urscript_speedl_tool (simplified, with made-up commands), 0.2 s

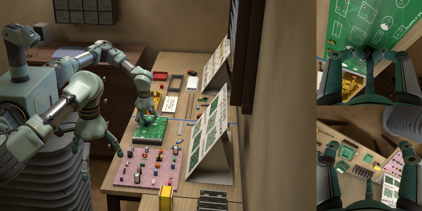R -194 666 953, 0 100 0, 14 0 99, 142, tips 0 -82 147, 71 41 147, -71 41 147. L -68 958 1685, 1 100 2, -62 2 -78, 15, tips 0 15 132, 17 -9 133, -11 -4 132. Base. Camera 984, 0 46 89, 100 0 0

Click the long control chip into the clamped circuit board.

right: speedl(in_tool([0.000, 0.000, 0.000, 0.00, 0.00, 0.00]), a=5)
right: rq_move(0)
right: set_thumb([0.000, 0.000, 0.000])
right: set_index([0.000, 0.000, 0.000])
right: set_middle([0.000, 0.000, 0.000])
left: speedl(in_tool([0.000, 0.000, 0.000, 0.00, 0.00, 0.00]), a=5)
left: rq_move(255)
left: set_thumb([0.000, 0.000, 0.000])
left: set_index([0.007, -0.003, 0.004])
left: set_middle([0.000, 0.000, 0.000])
set_base([0.000, 0.000, 0.00])
